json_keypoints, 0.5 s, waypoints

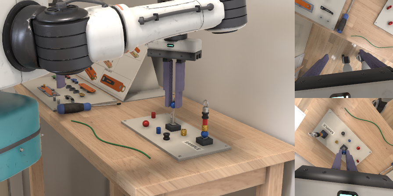R 535 -218 83, 0 0 -100, 0 100 0, 16. L 423 123 128, 0 0 -100, 0 -100 0, 128. Base. Camera -580 -701 448, 86 43 -28, 45 -89 0
{"right": {"points": [534.8, -217.4, 202.9, 534.6, -235.7, 82.9, 534.6, -199.6, 82.9]}, "left": {"points": [422.8, 122.9, 247.9, 422.9, 48.8, 127.9, 422.9, 196.8, 127.8]}, "base": [0.0, 0.0, 0.000]}

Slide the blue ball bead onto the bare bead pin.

{"right": {"points": [534.1, -217.6, 159.8, 534.7, -244.9, 39.7, 534.6, -189.8, 39.8]}, "left": {"points": [423.0, 122.9, 247.8, 423.0, 48.8, 127.9, 423.0, 196.8, 127.8]}}
